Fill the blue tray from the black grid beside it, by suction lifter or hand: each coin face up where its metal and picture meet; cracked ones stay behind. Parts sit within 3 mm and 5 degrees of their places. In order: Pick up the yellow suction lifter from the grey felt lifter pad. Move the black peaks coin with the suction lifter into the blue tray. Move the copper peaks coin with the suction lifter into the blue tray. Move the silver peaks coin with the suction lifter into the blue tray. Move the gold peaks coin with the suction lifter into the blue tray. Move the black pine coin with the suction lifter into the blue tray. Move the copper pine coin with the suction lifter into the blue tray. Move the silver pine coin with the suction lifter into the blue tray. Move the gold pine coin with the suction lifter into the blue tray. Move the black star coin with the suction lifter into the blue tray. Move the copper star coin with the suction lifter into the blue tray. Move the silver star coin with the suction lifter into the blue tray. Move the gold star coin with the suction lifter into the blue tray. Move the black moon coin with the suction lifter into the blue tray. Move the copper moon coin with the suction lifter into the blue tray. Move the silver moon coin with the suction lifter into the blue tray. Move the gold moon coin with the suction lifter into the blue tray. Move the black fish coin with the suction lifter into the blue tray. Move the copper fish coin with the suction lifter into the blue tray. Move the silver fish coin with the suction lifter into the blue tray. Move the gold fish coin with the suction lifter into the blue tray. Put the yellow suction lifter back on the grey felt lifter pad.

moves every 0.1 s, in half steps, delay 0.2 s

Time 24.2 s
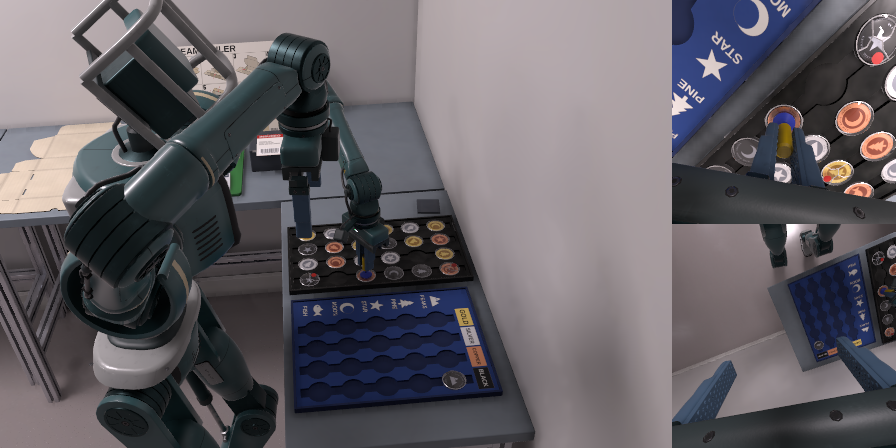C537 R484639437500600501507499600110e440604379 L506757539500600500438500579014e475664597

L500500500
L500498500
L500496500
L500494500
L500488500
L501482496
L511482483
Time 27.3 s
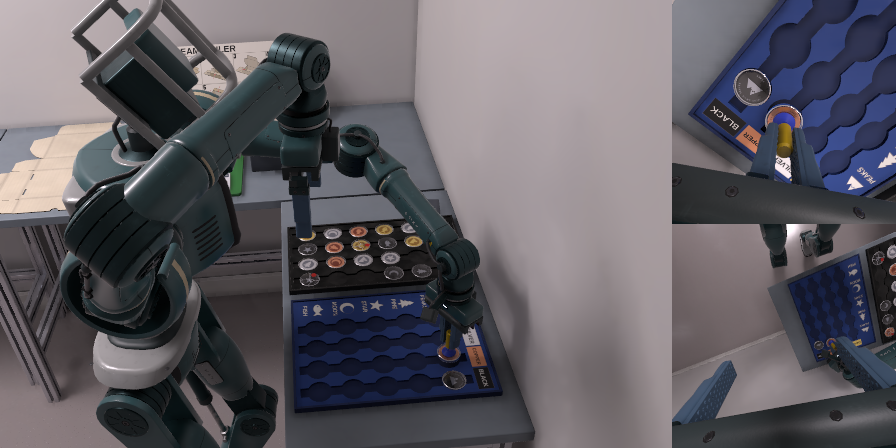C537 R484639437500600501507499600110e440604379 L546753475500600500441500581014e502673531

L500516500
L500512500
L499510502498500499500
L500506504490500498500
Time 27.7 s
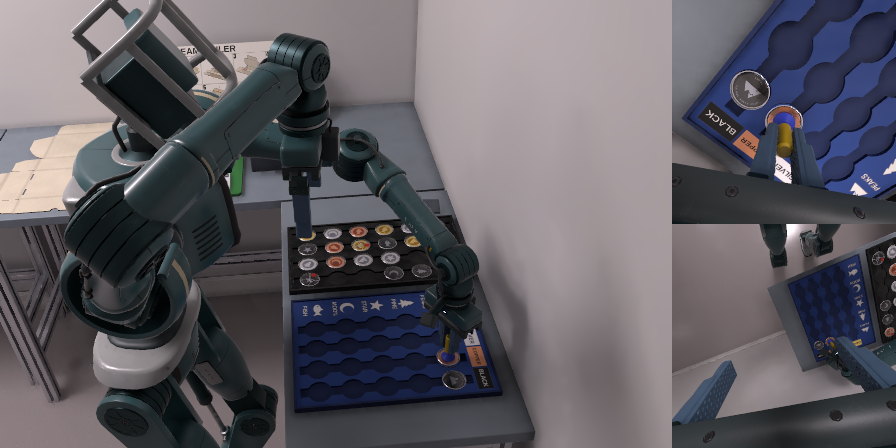C537 R484639437500600501507499600110e440604379 L545757475500600500441500581014e501676530

L500502506479500498500
L499502508470500499500
L498502510468500498500
L500502506479500498500
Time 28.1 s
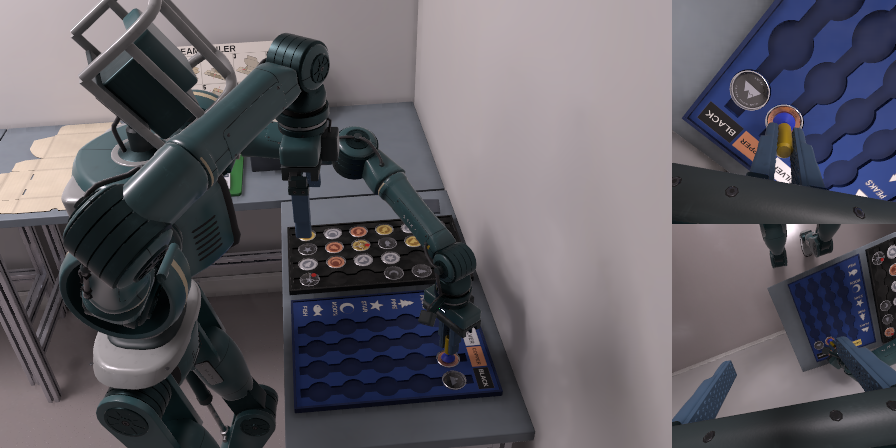C537 R484639437500600501507499600110e440604379 L545757475501599487441511580014e501676539

hold
hold
L498494499
L497486503
